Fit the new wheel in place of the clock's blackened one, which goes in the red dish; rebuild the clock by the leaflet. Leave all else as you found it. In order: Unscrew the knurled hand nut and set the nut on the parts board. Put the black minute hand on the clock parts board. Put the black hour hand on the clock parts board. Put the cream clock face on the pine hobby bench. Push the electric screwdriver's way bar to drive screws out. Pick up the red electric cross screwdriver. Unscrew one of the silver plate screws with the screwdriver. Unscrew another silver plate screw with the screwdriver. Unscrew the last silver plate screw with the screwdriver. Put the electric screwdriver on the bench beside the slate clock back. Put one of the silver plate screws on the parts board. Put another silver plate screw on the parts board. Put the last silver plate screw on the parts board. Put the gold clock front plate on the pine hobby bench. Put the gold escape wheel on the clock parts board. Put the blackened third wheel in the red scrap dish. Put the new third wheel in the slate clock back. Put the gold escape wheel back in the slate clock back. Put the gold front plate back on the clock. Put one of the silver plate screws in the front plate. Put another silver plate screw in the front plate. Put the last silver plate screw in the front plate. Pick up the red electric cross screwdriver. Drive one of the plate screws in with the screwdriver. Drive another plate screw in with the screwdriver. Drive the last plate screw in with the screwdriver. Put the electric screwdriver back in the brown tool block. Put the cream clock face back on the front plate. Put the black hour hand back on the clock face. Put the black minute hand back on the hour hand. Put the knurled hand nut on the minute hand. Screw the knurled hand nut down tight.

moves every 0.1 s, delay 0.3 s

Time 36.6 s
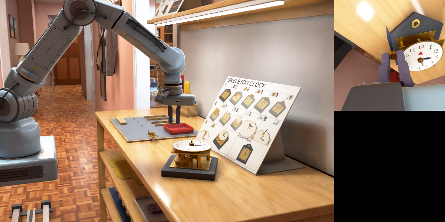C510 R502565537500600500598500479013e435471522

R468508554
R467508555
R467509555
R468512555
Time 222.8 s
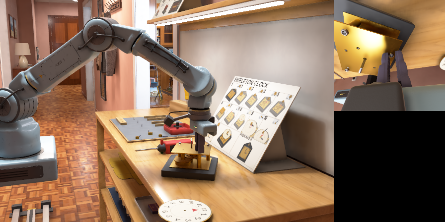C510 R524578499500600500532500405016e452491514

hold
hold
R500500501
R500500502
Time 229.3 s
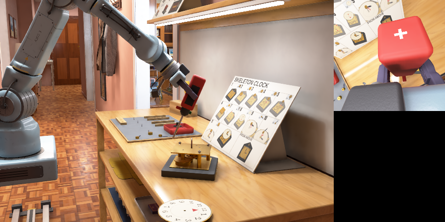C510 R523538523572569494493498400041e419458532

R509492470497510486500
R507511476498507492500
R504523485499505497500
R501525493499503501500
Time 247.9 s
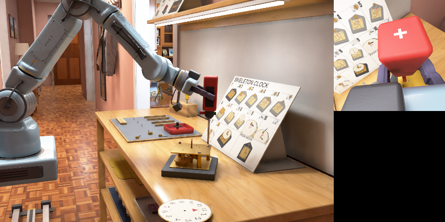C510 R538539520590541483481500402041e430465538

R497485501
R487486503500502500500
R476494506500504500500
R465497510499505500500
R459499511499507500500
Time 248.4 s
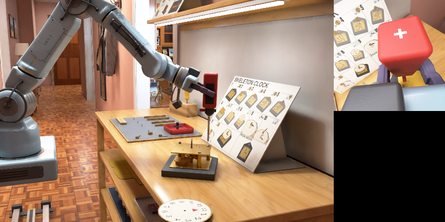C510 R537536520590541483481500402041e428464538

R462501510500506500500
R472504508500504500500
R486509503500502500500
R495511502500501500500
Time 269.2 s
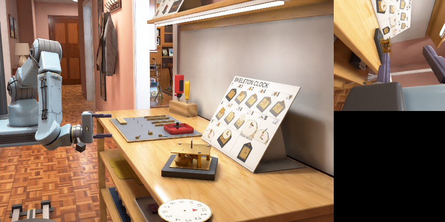C510 R453575537599500513500400500057e388506574

B500441500
B500438500
R500500500 B500434500
B500432499
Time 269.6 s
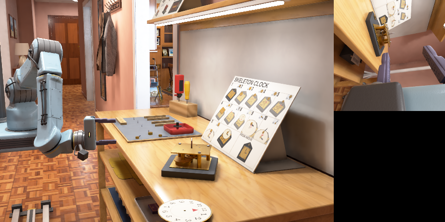C510 R460575516599500513500400500057e394506555

B500432499
B501431500
B501432500
B500434500
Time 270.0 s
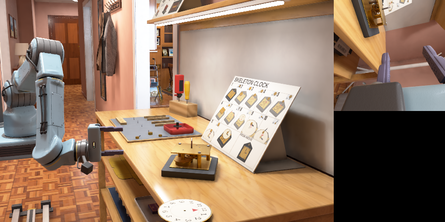C510 R469575489599500513500400500057e403506528

B500437499
B500441499
B500444500
B500450500
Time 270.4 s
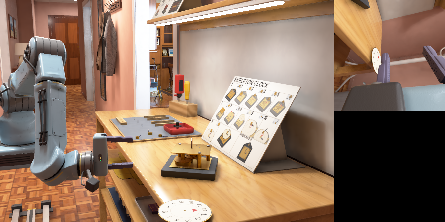C510 R479575461599500513500400500057e413506500

B500456500
B501463500
B501470500
B500478500
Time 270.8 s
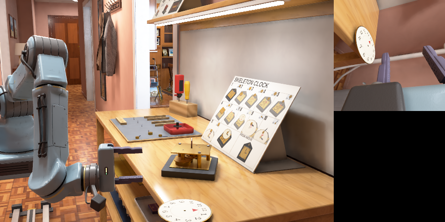C510 R486575439599500512500400500057e421506477

B499485500
hold
hold
hold
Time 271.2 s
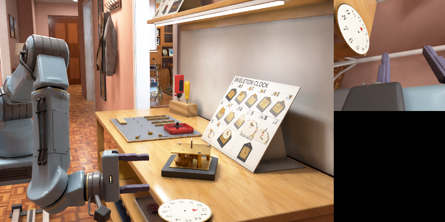C510 R490575427599500512500400500057e425506464

hold
hold
hold
R500511504
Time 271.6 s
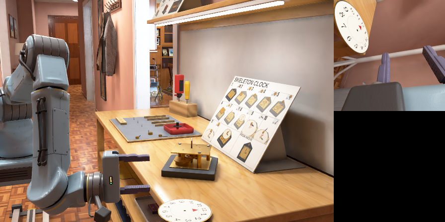C510 R490575427599500512500400500057e426506462

R500522509
R500530513
R499533514500501500500
R500534513
R502530512
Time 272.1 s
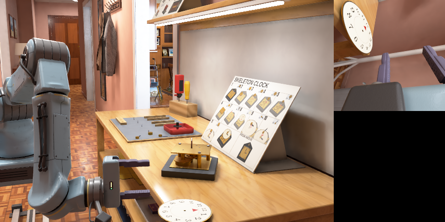C510 R490579428599500512500400500057e427509462

R507519509
R512509506
R513502503
R511501501
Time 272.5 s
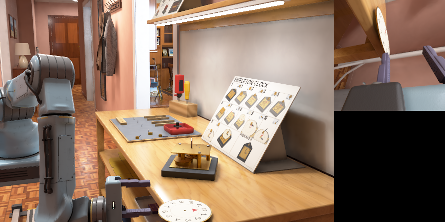C510 R491593434599500511500400500057e429519460

R506500500
hold
hold
hold
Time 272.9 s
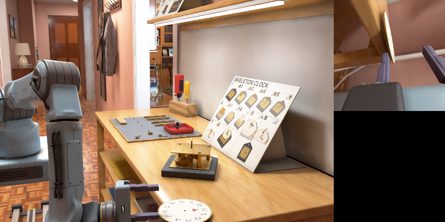C510 R496595436599500512500400500057e432521461

R500499500500500500460
R500497500500500500460
R500497500500500500460
R500499500500500500460
R500500500500500500461
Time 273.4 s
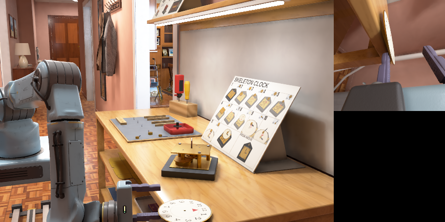C510 R496595436599500511500400500057e433521461

hold
hold
hold
hold
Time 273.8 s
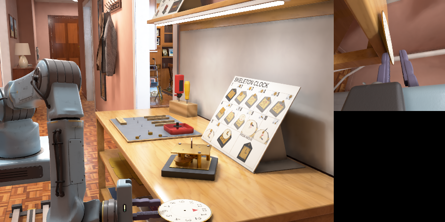C510 R496594436599500511500400500011e432520461

hold
hold
R500500501
hold
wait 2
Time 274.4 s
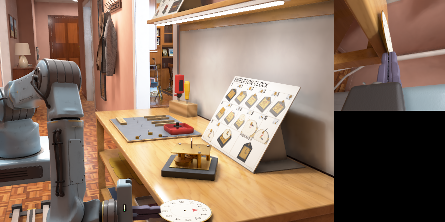C510 R496594436599500511500400500000e432520461

R500492501500500499500
R500481503500498498500
R503469511501493497500
R508462521502487495500
R512467532504481495500
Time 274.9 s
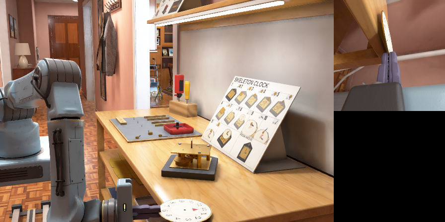C510 R496593436599499511499400500000e432519462

R514476540505477496500
R515484543505475497500
R515487544504474498500
R513488542502474499500
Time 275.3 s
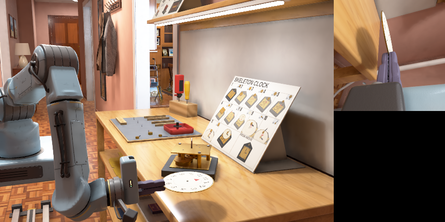C510 R499579445595493529494400496000e431511464

R512489541500475499500
R512489540499475500500
R512489540497474500500e518506515
R512490539495475500500
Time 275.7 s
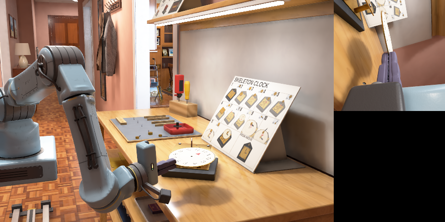C510 R505573464577488562494401488000e434512466

R512490540494476500500
R511490539494478500500
R511491536494481500500
R509497526496487500500
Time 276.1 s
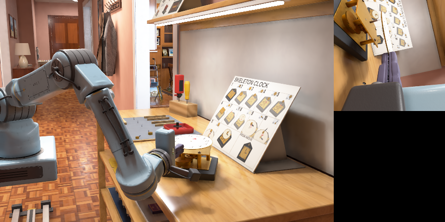C510 R510568481548491587499400491000e442514473

R506502516498492500500
R502503508
hold
hold
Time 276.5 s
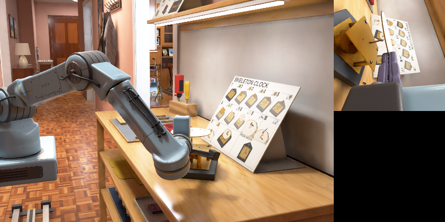C510 R515565496522499598500400499000e448516480

hold
R502503499
R503506499
R502505499
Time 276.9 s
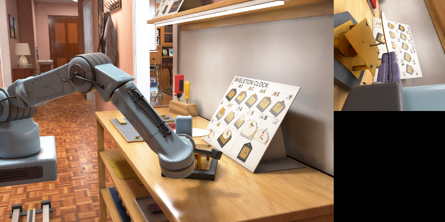C510 R515566498519500598500400500000e449517481

hold
hold
hold
R500504501
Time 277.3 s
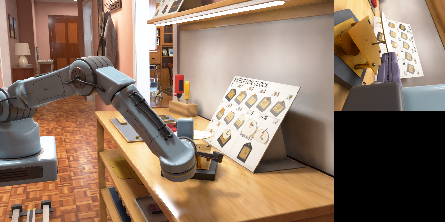C510 R516568498519500598500400500000e450519480

R500507501
hold
hold
hold
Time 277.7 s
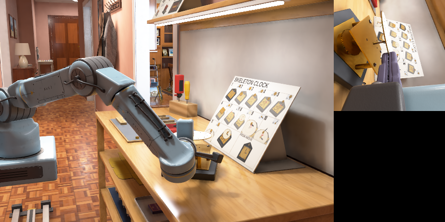C510 R516569498519500598500400500001e450519480

R500506501
R500510501
R500508501
hold
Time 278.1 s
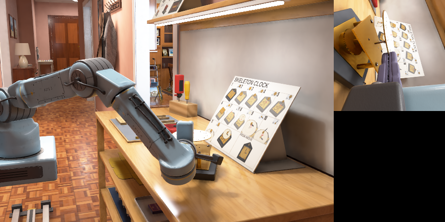C510 R516569497519499598500400499001e450520480

R500501501
hold
hold
R500497501
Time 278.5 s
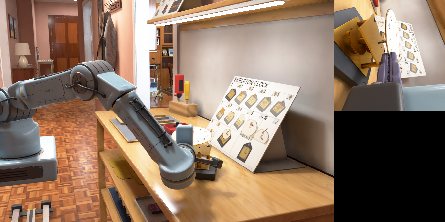C510 R516572497520499598500400499001e450522480

R500493501
R500494501
hold
hold
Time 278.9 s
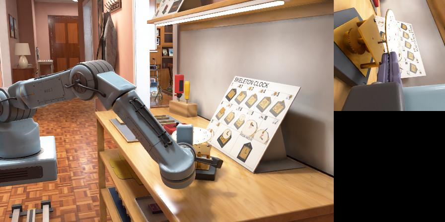C510 R516571497519499598500400499001e450522480

R500505500
R500508500
R500507500
hold
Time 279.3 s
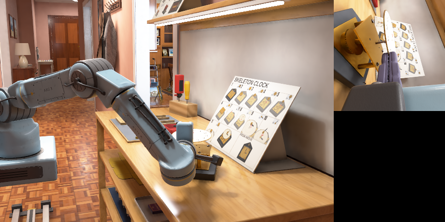C510 R516570497519499598500400499001e450521480

hold
R501496501
R501493501
R500494501
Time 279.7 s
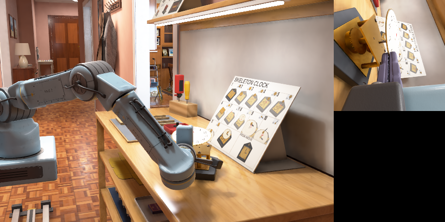C510 R516572497519499598500400499001e450522480

hold
hold
hold
R501504500
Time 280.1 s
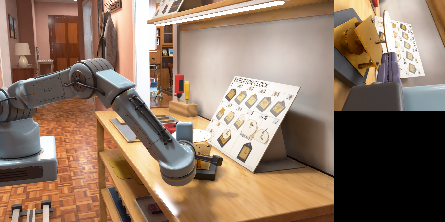C510 R516570497519499598500400499001e450521480

R501508500
R500507500
hold
hold
hold
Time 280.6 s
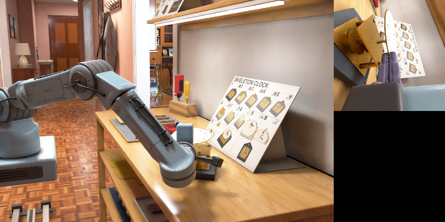C510 R516572497519499598500400499001e450522480

R501504501
R501509501
R500510501
R500507501
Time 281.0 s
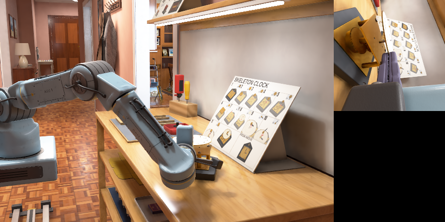C510 R516572497519500598500400500001e450522480

R500506501
R500504501
R500502501
hold
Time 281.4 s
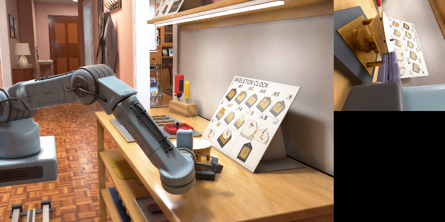C510 R516576497519500598500400500000e451525480

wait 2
R501500500500500500515
hold
R500502499
R500503498
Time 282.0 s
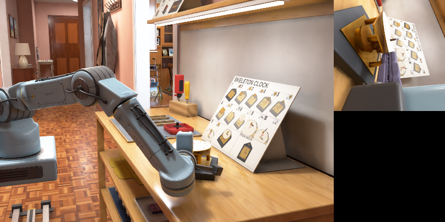C510 R516577497519500598500400500000e451526479

R498502491
R497499485500501500500
R498488487501504501500
R500475495502508502500
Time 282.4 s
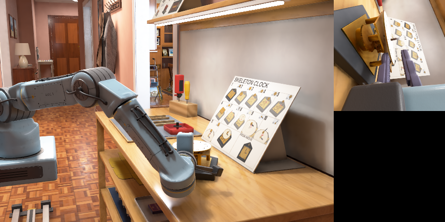C510 R516578497519500598500400500021e451527479

R501462502504513504500
R502457507506518507500
R501462514506521511500
R499474520506522513500
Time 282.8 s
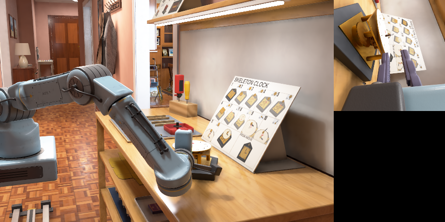C510 R516572492525498597501400498021e449522477

R498485526505523515500e492451537
R497494529503522516500
R497502531500522517500
R496508530497521518500
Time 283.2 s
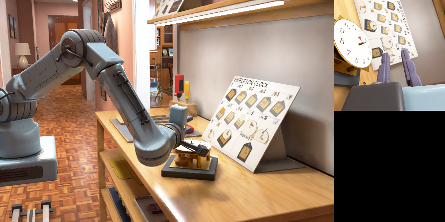C510 R516557498553497585514402487021e443498486

R495511533494520518500
R494512535492518518500
R492513538489517518500
R491513540487516518500
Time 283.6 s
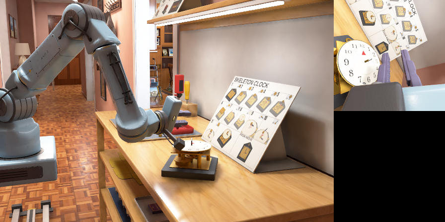C510 R514557511577513563533408478021e440481505

R491514542486514518500
R490514543486511519500
R489513543486509518500
R489512544487509518500
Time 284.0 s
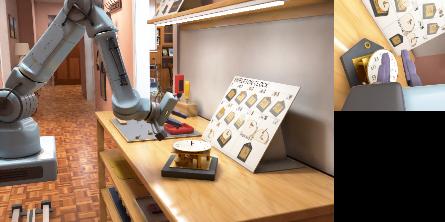C510 R511563527582542538552416481021e435470528

R490512544488508518500
R490512544490507519500
R488513544492507520500
R488513544494507520500
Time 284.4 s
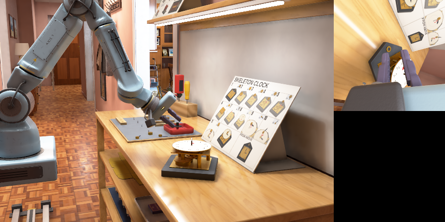C510 R506569545571569514570430487021e428464550

R488512544496507520500
R488512544498508521500
R486513547501507522500
R485513550503506522500
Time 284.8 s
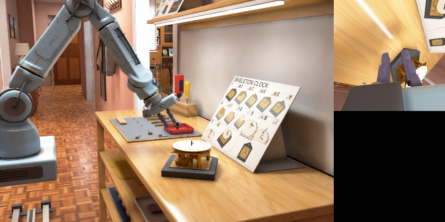C510 R500574564549587499586451487021e426465560

R484513553504503520500
R485513555505500517500
R489510545504498511500
R492507532502498506500
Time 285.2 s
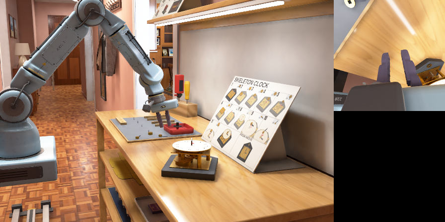C510 R495580584519598495595480478021e433471561

R495504517501499503500
hold
hold
hold
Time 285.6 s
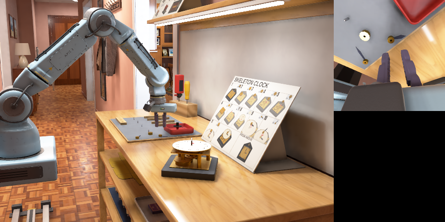C510 R490584603501600500598499479021e440479567

R501508500
R502515500
R503519500500501500500
R502517499
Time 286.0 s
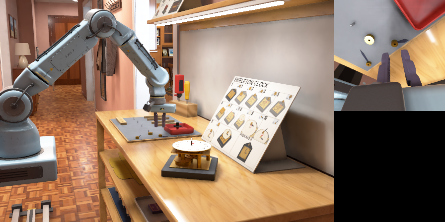C510 R489584605500600500598500479021e440479567

R501513499
R501509499
R501504500
hold
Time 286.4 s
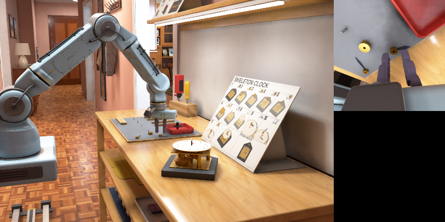C510 R490591605500600500598500478021e443484569

hold
R500500500500500500479
R501500500
hold
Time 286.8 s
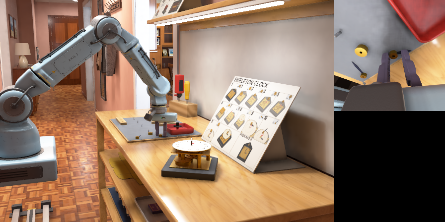C510 R490594604500600500597500478021e444485569

hold
hold
hold
hold
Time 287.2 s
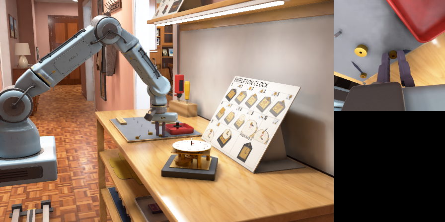C510 R491594604500600500597500478014e444485569

R501487496
R503476489
R508475472
R513481456
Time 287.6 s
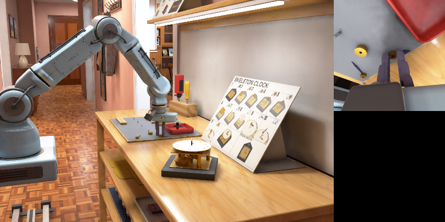C510 R491593604500600500598500478013e444485569

R516484444
R517485440
R517486440500499500500
R517486439
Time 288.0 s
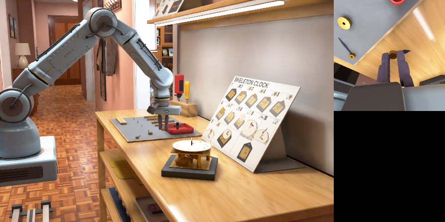C510 R495583590500600500597500478013e442479561

R517486439
R517486440
R518486440
R517486439499499500500
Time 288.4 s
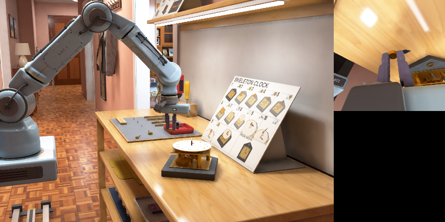C510 R502577564500600501598500479013e442475545

R517487440
R517486441
R516487443
R514489450
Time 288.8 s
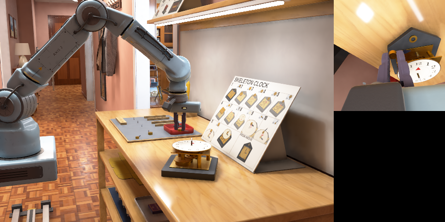C510 R510571538500600500598500480013e442475531

R510496465
R506502479
R503504492
R501501497
